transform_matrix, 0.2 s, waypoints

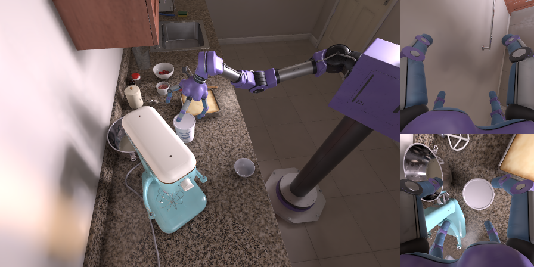R 664 -664 1152, 32 -25 -91, -44 82 -38, 150, tips 0 -85 179, 85 0 178, 0 85 179, -85 0 179. L 412 652 1506, 60 30 -74, 13 -95 -28, 195, tips 0 110 179, 110 0 179, 0 -110 179, -110 0 179. Camera 1136 -96 1900, -44 -42 -79, -70 72 0
right matrix: -0.841 -0.439 0.317 0.664 -0.521 0.816 -0.252 -0.664 -0.148 -0.377 -0.915 1.152; gripper: 0.150; thumb: 0.000 -0.085 0.179; index: 0.085 0.000 0.178; middle: 0.000 0.085 0.179; ring: -0.085 0.000 0.179
left matrix: 0.793 0.125 0.596 0.412 -0.076 -0.951 0.301 0.652 0.604 -0.284 -0.744 1.506; gripper: 0.195; thumb: 0.000 0.110 0.179; index: 0.110 0.000 0.179; middle: 0.000 -0.110 0.179; ring: -0.110 0.000 0.179

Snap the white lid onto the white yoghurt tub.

right matrix: -0.822 -0.390 0.415 0.664 -0.534 0.781 -0.323 -0.659 -0.199 -0.488 -0.850 1.180; thumb: 0.000 -0.086 0.179; index: 0.085 0.000 0.179; middle: 0.000 0.086 0.178; ring: -0.086 0.000 0.178
left matrix: 0.794 0.126 0.595 0.412 -0.076 -0.950 0.302 0.651 0.604 -0.285 -0.745 1.506
